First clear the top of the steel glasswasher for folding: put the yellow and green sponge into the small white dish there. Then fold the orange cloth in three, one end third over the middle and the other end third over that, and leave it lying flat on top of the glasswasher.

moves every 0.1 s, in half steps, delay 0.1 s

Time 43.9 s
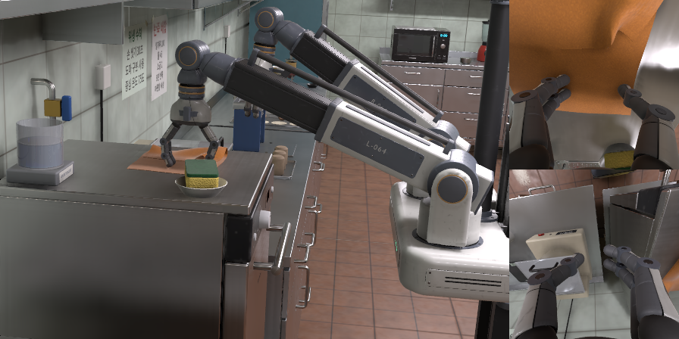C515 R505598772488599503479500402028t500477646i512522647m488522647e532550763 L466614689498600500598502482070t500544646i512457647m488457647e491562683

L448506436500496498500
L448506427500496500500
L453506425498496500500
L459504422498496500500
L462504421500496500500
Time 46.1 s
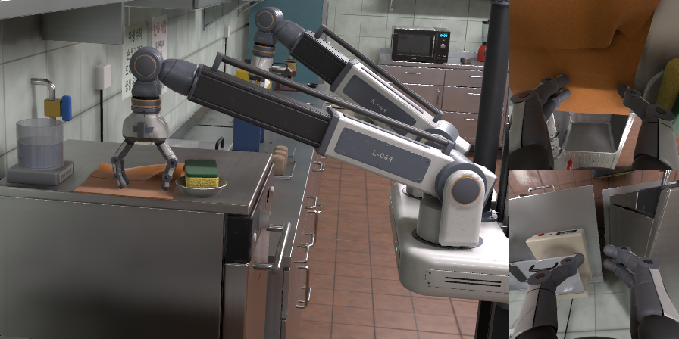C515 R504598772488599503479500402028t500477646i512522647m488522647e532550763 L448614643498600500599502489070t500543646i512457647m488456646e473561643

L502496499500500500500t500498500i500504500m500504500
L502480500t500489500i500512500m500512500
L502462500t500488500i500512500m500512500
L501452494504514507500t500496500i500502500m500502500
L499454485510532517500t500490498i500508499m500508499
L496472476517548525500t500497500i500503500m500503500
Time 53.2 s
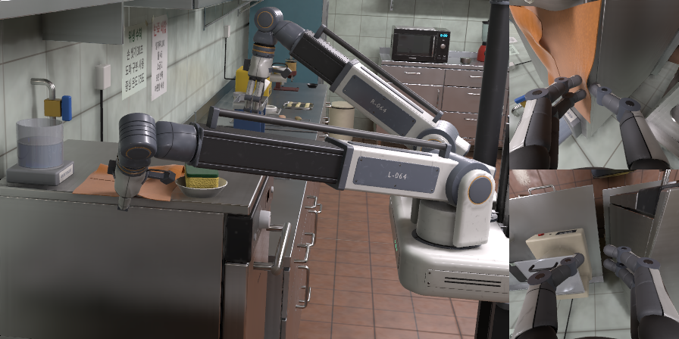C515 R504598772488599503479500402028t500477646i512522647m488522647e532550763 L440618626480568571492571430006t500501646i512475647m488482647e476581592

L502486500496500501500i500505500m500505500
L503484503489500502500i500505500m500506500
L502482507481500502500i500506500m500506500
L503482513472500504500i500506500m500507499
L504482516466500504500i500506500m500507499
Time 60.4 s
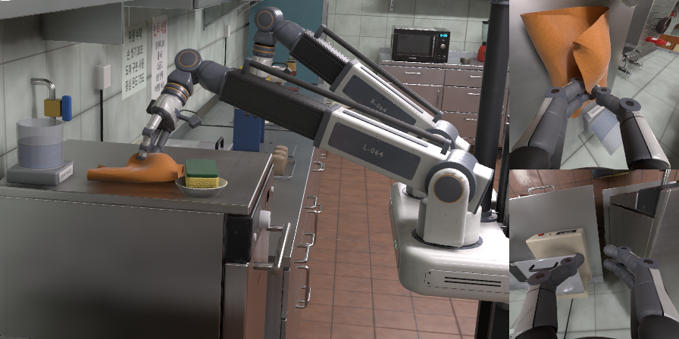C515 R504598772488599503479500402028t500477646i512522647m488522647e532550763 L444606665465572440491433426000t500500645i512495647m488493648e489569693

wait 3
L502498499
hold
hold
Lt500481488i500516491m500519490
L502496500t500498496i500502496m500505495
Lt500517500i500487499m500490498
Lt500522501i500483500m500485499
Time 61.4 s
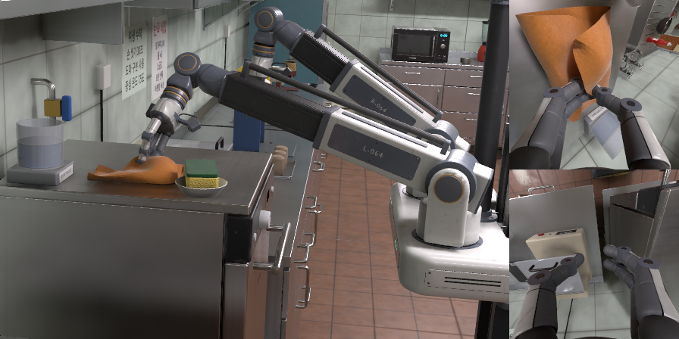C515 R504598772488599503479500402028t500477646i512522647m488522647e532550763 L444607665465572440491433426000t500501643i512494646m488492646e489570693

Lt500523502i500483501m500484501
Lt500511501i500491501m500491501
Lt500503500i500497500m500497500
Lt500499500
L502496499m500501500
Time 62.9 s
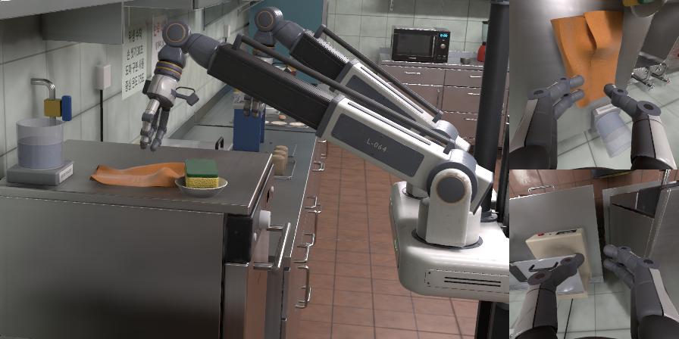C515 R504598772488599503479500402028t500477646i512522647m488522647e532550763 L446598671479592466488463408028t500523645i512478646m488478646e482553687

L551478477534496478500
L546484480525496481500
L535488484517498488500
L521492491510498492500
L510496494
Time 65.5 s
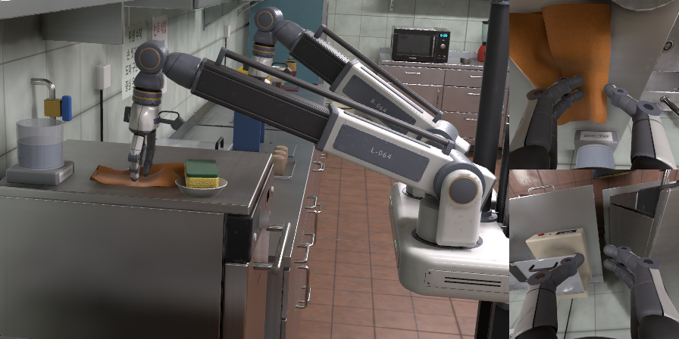C515 R504598772488599503479500402028t500477646i512522647m488522647e532550763 L443611654488599501487500401028t500523645i512478646m488478646e474559652

L505498514
hold
hold
hold
L502498499506500499500
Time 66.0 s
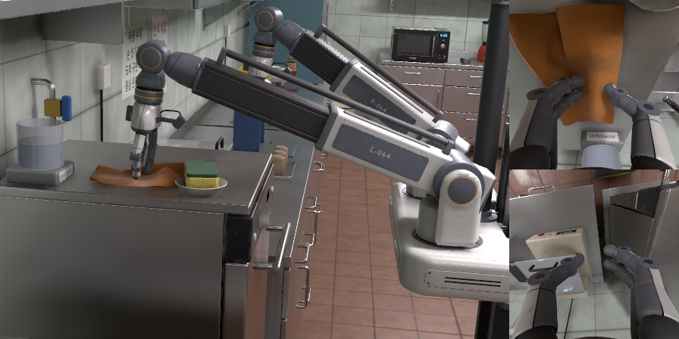C515 R504598772488599503479500402028t500477646i512522647m488522647e532550763 L443611657488599501487500401028t500523645i512478646m488478646e475559655

L501498496517500498500
L502500492525500498500
L502500492530500497500
L503500495523500497500
L502498499513500499500
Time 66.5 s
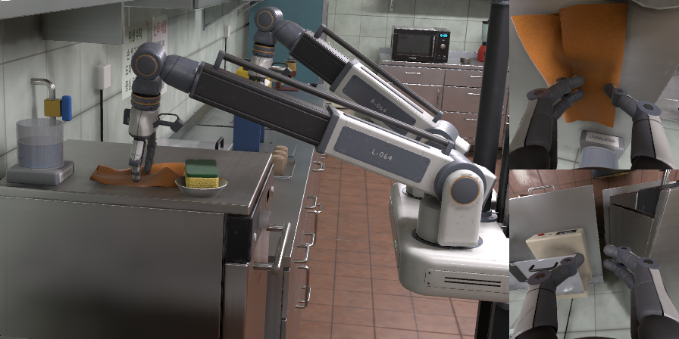C515 R504598772488599503479500402028t500477646i512522647m488522647e532550763 L443612656490598519488518402028t500523645i512478646m488478646e474560646

L502498500
L501500502
L503500505
L504500509
L504500516
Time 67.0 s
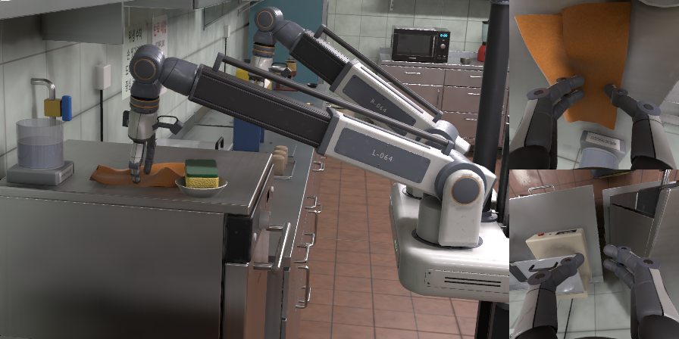C515 R504598772488599503479500402028t500477646i512522647m488522647e532550763 L443613657490597522488521403028t500523645i512478646m488478646e473561643

L505500520
L505500522
L504500524
L504498524
L505496522
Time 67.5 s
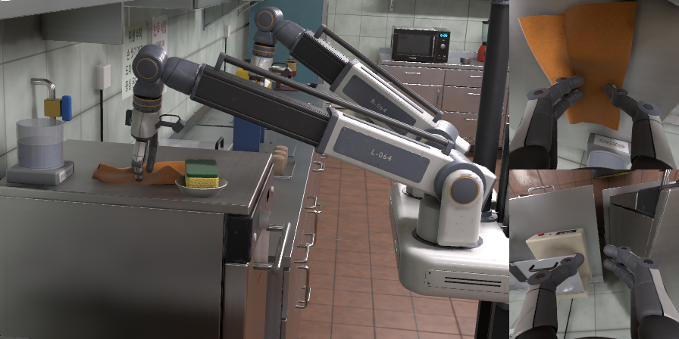C515 R504598772488599503479500402028t500477646i512522647m488522647e532550763 L444613662490597522488521403028t500523645i512478646m488478646e474561648

L504496516
L504496509
hold
hold
hold
L504474499500496500500t500509500i500492500m500491500
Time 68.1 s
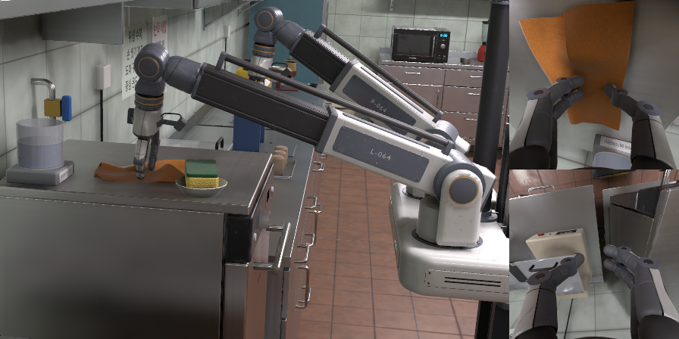C515 R504598772488599503479500402028t500477646i512522647m488522647e532550763 L444613665490597522488521403028t500523645i512478646m488478646e474561651

L506452499499488498500
L512456503497466495500
L517478506496442491500
L521490505497430489500
L521494505497426489500
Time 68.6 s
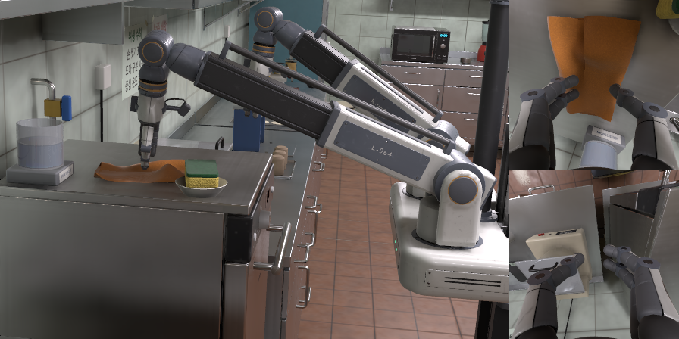C515 R504598772488599503479500402028t500477646i512522647m488522647e532550763 L446606666489598518511519403045t500532645i512470646m488470646e476555653

L523496506495424488500
L523496508495424488500
L521496505497426489500
L521494505497426489500
L521494505495426488500
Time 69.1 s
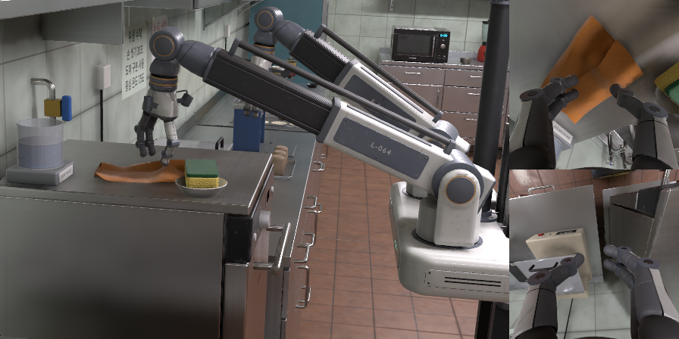C515 R504598772488599503479500402028t500477646i512522647m488522647e532550763 L451605667491599508571512431045t500532645i512470646m488469646e481554660

L519496507495428488500
L517496506496436491500
L516496504498444493500
L514496503498458493500
L510496502499472496500
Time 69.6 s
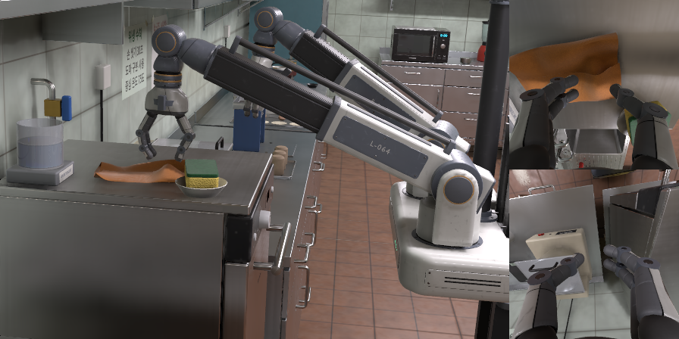C515 R504598772488599503479500402028t500477646i512522647m488522647e532550763 L456605668497600501599503484045t500532645i512470646m488469646e481553665

L506498501499486498500
hold
L502498499
hold
Lt500496500i500503500m500504500
L500508498i500504500m500505500
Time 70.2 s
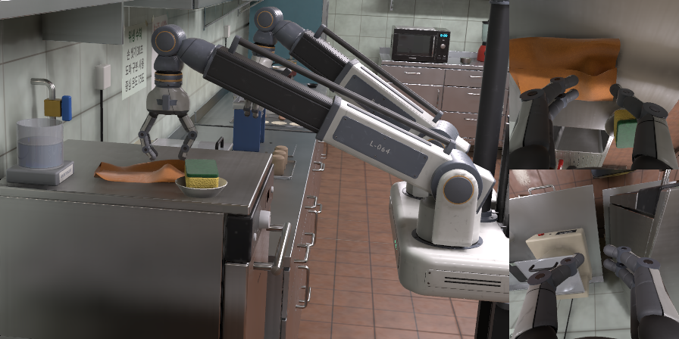C515 R504598772488599503479500402028t500477646i512522647m488522647e532550763 L457605669500600499600500497045t500532645i512470646m488469646e480553666

L501520496502502500500t500495500i500504500m500505500
L501524496t500495500i500504500m500505500
L502522499t500496500i500504500m500505500
L502516500t500496500i500504500m500505500
L502510500t500496500i500504500m500505500
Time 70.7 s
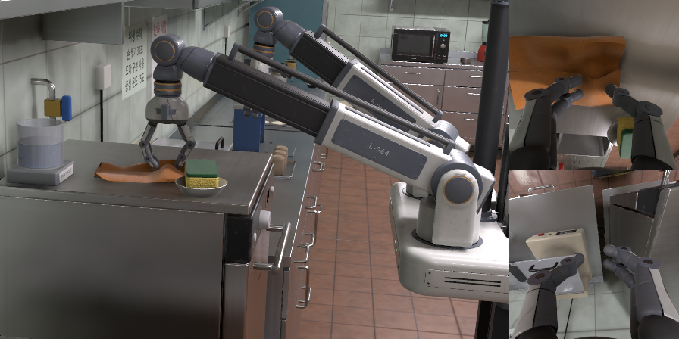C515 R504598772488599503479500402028t500477646i512522647m488522647e532550763 L456610668500600500600500496031t500525645i512476646m488477646e480557665

Lt500496500i500504500m500505500
Lt500496500i500504500m500505500
Lt500496500i500504500m500505500
Lt500496500i500504500m500505500
Lt500496500i500504500m500505500
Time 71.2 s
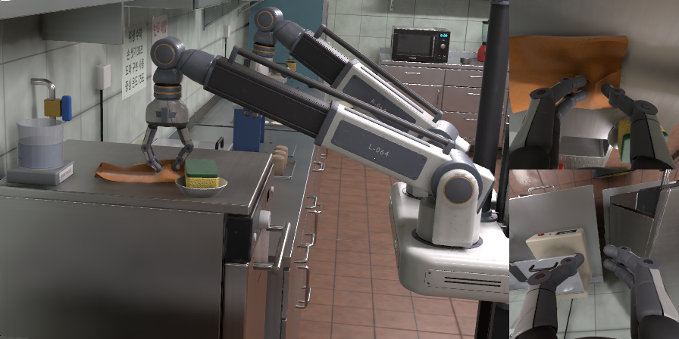C515 R504598772488599503479500402028t500477646i512522647m488522647e532550763 L456611668500600500600500496018t500518645i512482646m488484647e480559665

Lt500496500i500504500m500505500
Lt500496500i500504500m500505500
L502494499t500496500i500504500m500505500
Lt500496500i500504500m500505500
L502492499t500495500i500504500m500506499
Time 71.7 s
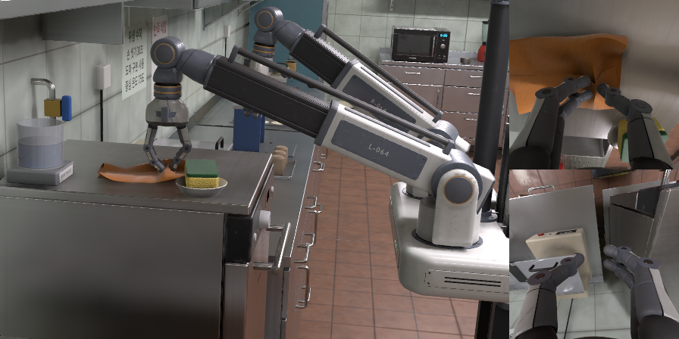C515 R504598772488599503479500402028t500477646i512522647m488522647e532550763 L456611668500600500600500496007t500513645i512487646m488491647e480558665

L502492500t500495500i500504500m500506499
L502492500t500495500i500505500m500506500
L502494500t500494500i500505500m500506500
L502494499t500498499i500506500m500507499
L502492499i500507499
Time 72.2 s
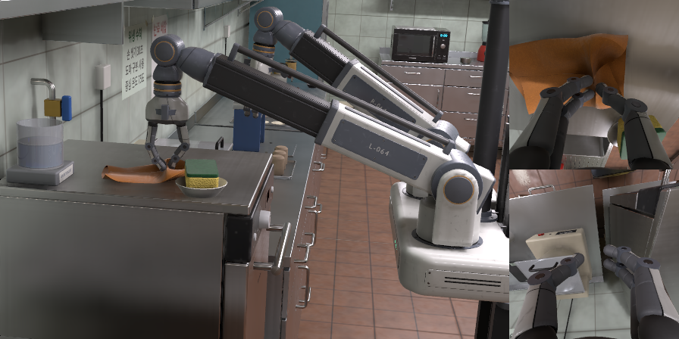C515 R504598772488599503479500402028t500477646i512522647m488522647e532550763 L456610668500600500600500496002t500510647i512490648m488493649e480557665

L502490499i500508499m500505498
Lt500496498m500505498
Lt500486494i500509495m500512494
Lt500476488i500516491m500519490
Lt500469482i500521487m500525486
hold
L504498501t500471483i500521488m500524486
L504508501t500482490i500510494m500513492
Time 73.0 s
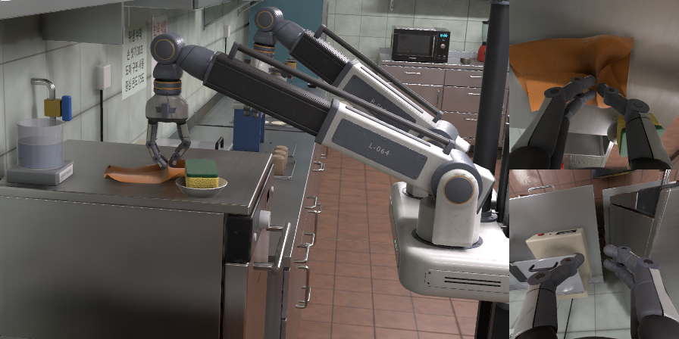C515 R504598772488599503479500402028t500477646i512522647m488522647e532550763 L456609668500600500600500496000t500512647i512494647m488495648e480556665

L503516503500498498500t500504497i500489499m500490498
L502512500t500520499i500480499m500476498
Lt500524500i500476500m500476499
L502498499i500480501m500479500
Lt500507500i500489500m500490500
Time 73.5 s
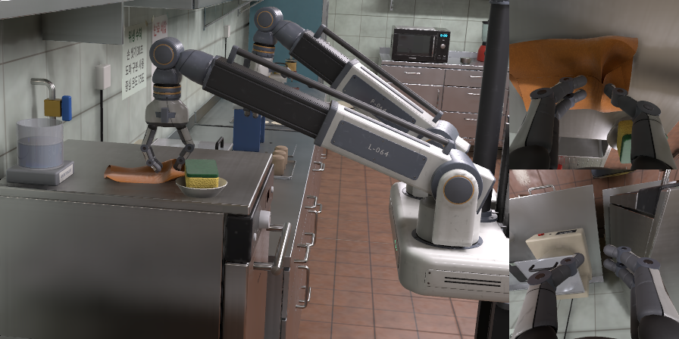C515 R504598772488599503479500402028t500477646i512522647m488522647e532550763 L456611668501600500600499497033t500527645i512478646m488477646e480559665

hold
L502494500i500499500
L502484500
L504472499
L502466499
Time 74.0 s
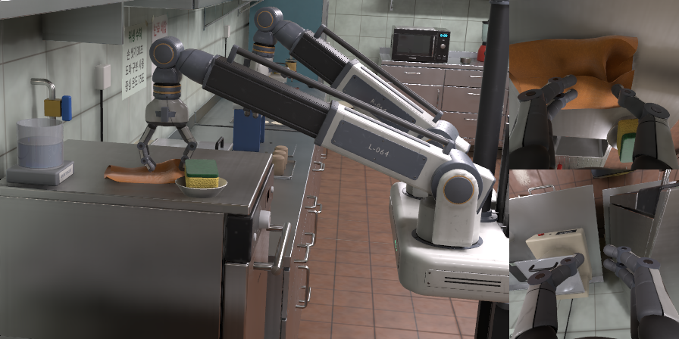C515 R504598772488599503479500402028t500477646i512522647m488522647e532550763 L456610669501600501600499497050t500534645i512467646m488468646e480558665

L502466499
L502478500
hold
hold
hold
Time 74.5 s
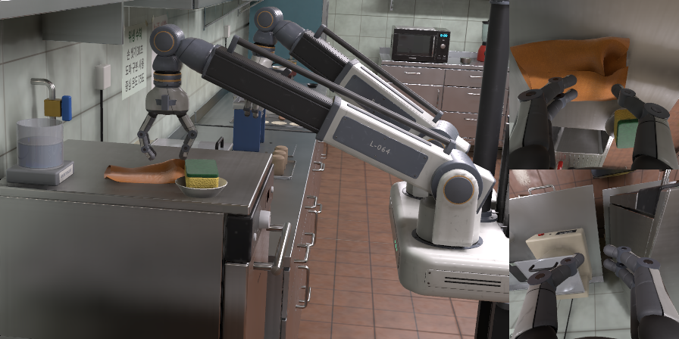C515 R504598772488599503479500402028t500477646i512522647m488522647e532550763 L457605669501600501600499497050t500534645i512467646m488468646e480553665

L504498516500498502500t500508500i500491500m500491500
L508500535500496502500t500510500i500490500m500490500
L510504550498494501500
L510510552498494501500m500496500
L508522535500496502500m500498500
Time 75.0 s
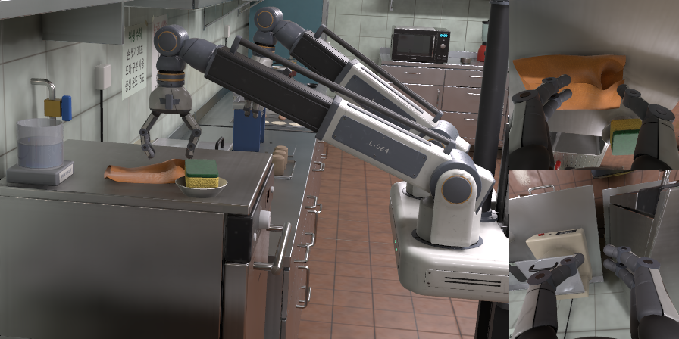C515 R504598772488599503479500402028t500477646i512522647m488522647e532550763 L458606676500600499600500500068t500543645i512458647m488459646e481553671

L504530517
L503530505
L502522500
L502512499
hold
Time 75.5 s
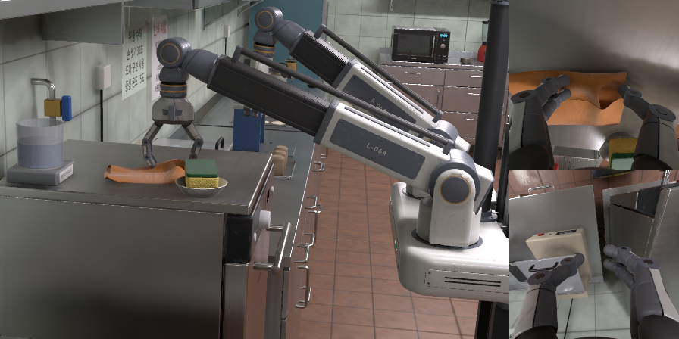C515 R504598772488599503479500402028t500477646i512522647m488522647e532550763 L458613680499600499600501501069t500544645i512457646m488457646e482559675

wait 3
L502500500
L502504500
L502504499
L502504499
L502504499
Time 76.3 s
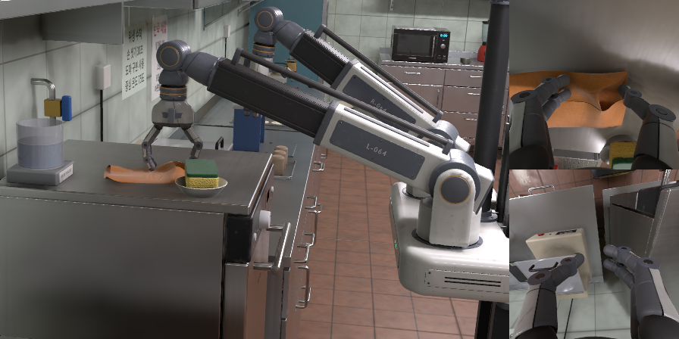C515 R504598772488599503479500402028t500477646i512522647m488522647e532550763 L458614680499600500600501501069t500544645i512457646m488457646e482561675

L499504498500502500500
L492504492500508500500
L485504484500514500500
L482504479500516498500
L482504465500514498500m500498501
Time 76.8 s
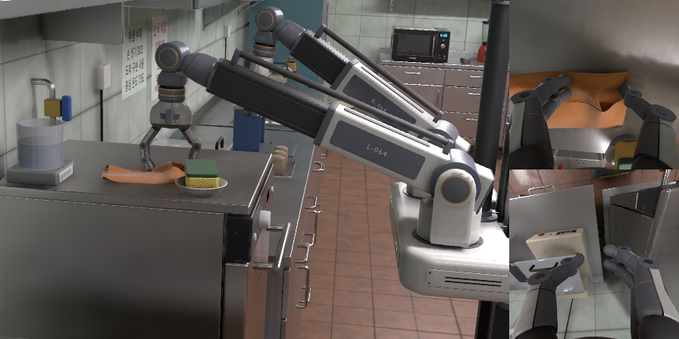C515 R504598772488599503479500402028t500477646i512522647m488522647e532550763 L457614679498600500600502496070t500545645i512458646m488458646e481561674

L483504442500512500500i500499501
L486504424500508500500
L488504415500506498500t500499501
L490504415500504498500
L492504416
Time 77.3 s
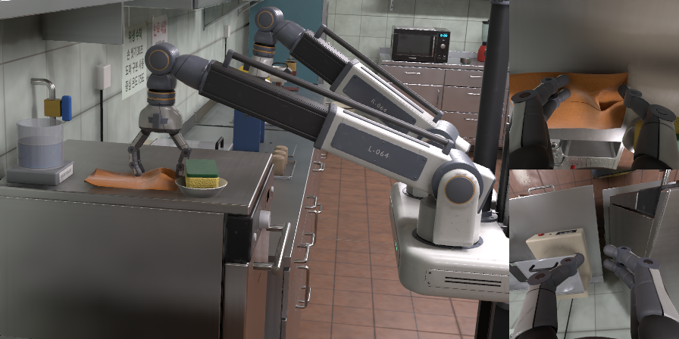C515 R504598772488599502479500402028t500477646i512522647m488522647e532550763 L452614664498600500599502486070t500544645i512457647m488457647e477561661

L491504418
L493504420
L494504422
L495504427i500500499
L497504435t500500499
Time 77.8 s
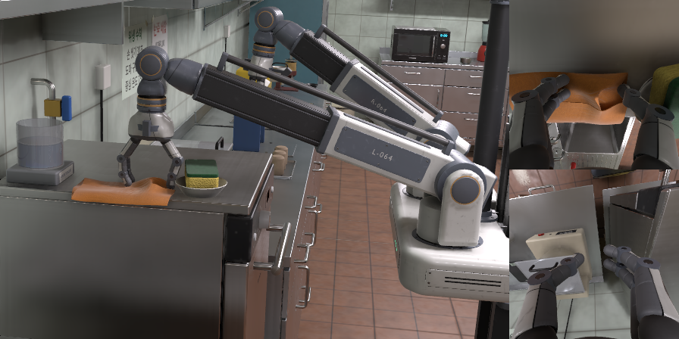C515 R504598772488599503479500402028t500477646i512522647m488522647e532550763 L450614644498600500599502485070t500544646i512456647m488456647e475561644

L497504452t500501499
L499504469
Lm500501500
hold
L501502496500502498500
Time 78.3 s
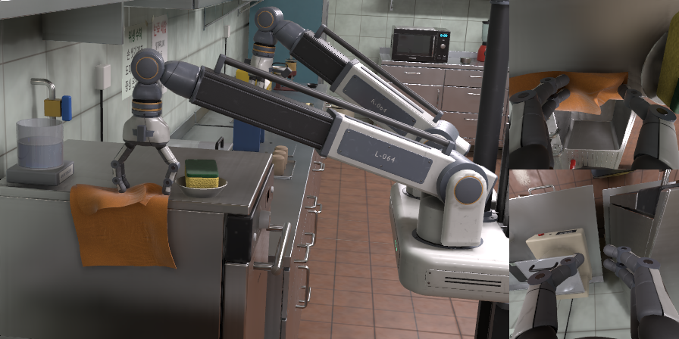C515 R504598772488599503479500402028t500477646i512522647m488522647e532550763 L449614634498600500599502485070t500544645i512457646m488456647e474561636

hold
L502502499t500500501m500501501
Lm500501501
hold
Lt500501500
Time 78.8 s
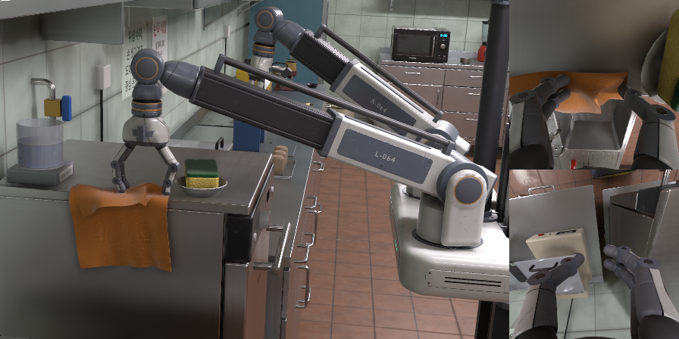C515 R504598772488599503479500402028t500477646i512522647m488522647e532550763 L449614634498600500599502484070t500544646i512457646m488456647e474561635

Lm500502500
hold
L503504503
L505504522
L508504545m500502501
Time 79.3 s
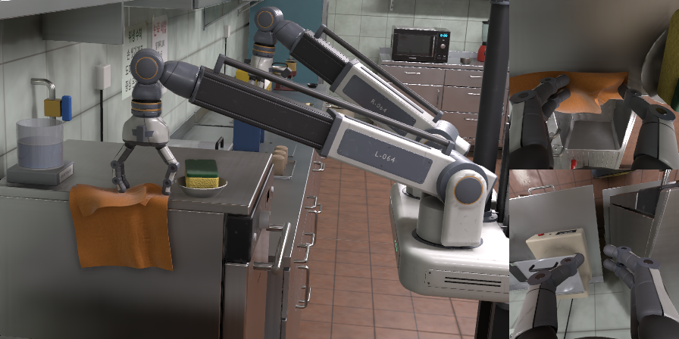C515 R504598772488599503479500402028t500477646i512522647m488522647e532550763 L449614634498600500599502484070t500544646i512457646m488457646e474561635

L508502562
L510502570
L510504570
L511504573
L511502573500500498500
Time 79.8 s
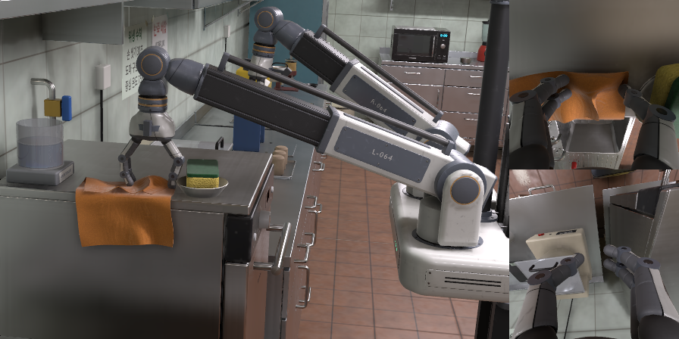C515 R504598772488599503479500402028t500477646i512522647m488522647e532550763 L451614648498600500599502485070t500545646i512457646m488458647e476561648

L511502573m500499500
L510502570t500499500
L509504566
L508502551
L507502537m500499501
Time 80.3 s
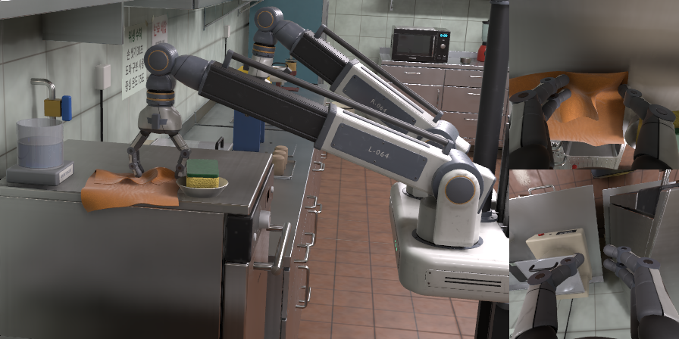C515 R504598772488599503479500402028t500477646i512522647m488522647e532550763 L453614666498600500599502485070t500544645i512457646m488458646e478561663

L505502522
Lm500499501
hold
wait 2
L501504502500502498500
L500504502500508498500
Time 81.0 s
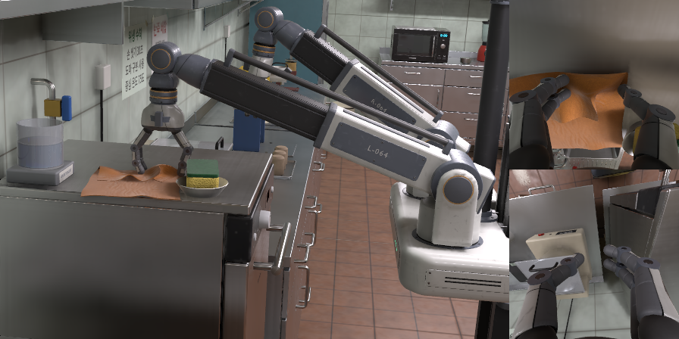C515 R504598772488599503479500402028t500477646i512522647m488522647e532550763 L453614671498600500599502485070t500544645i512457646m488457647e478561667

L499502504500512498500
L497502503500512498500
L497504505500512498500
L499504504500510498500
L501504504500508498500m500498500
